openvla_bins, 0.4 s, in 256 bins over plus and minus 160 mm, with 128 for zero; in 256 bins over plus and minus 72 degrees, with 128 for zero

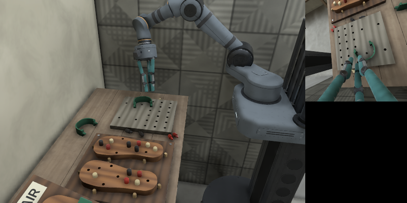R -12 -60 1156, 11 99 9, -95 13 -29, 20. Camera 648, 0 -84 -54

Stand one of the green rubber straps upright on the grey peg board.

128 135 134 117 137 125 39
